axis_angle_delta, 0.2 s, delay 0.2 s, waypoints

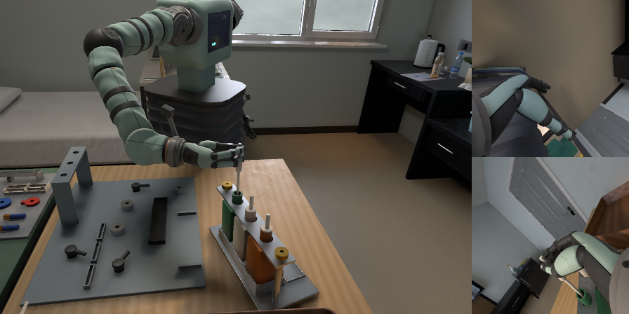R 409 -608 1145, 66 75 -1, 75 -66 -4, 4, tips 13 31 104, 20 47 105, 5 48 104. L 145 240 812, 82 -57 -10, -7 -27 96, 81, tips 13 10 103, 18 -89 104, 3 -90 105. Base. Camera 641 -1196 1469, -33 82 -47, 92 40 4

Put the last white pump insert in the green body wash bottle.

right position: 0.0 0.0 -3.1; rotation: -0.21 -0.78 -0.58 0.2; gripper: 0.0; thumb: 0.1 0.8 -0.3; index: -0.1 -0.4 -0.1; middle: 0.0 -0.4 -0.2
left position: 0.0 0.0 0.0; rotation: -0.28 0.13 -0.95 0.3
base: 0.0 0.0 0.0
